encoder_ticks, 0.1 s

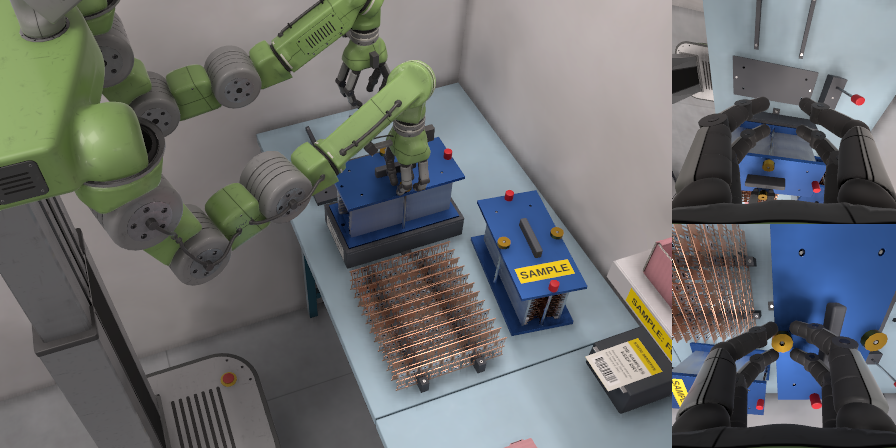R joints -18 23 63 24 125 141 52, 594 -33 202, 0 0 -100, -2 100 0, 12, tips 18 -14 147, 18 14 146, -18 15 147, -18 -15 147. L joints 3 21 62 35 105 165 -68, 600 219 236, 0 -1 -100, 99 16 0, 32, tips 19 24 147, 18 -24 146, -18 -24 146, -18 23 147. Torso joints 791. Base. Camera 147 -971 1278, 20 62 -76, 94 -33 -3
1844,2312,2761,2319,3469,3655,2636,12,18,-14,147,18,14,146,-18,15,147,-18,-15,147,2077,2286,2755,2450,3245,3926,1270,32,19,24,147,18,-24,146,-18,-24,146,-18,23,147,791,0,0,2048

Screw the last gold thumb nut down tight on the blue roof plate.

1845,2311,2802,2256,3501,3611,2333,12,18,-13,147,18,14,146,-18,14,147,-18,-14,146,2077,2287,2754,2450,3245,3925,1270,32,19,25,146,18,-24,146,-18,-24,146,-18,23,146,791,0,0,2048
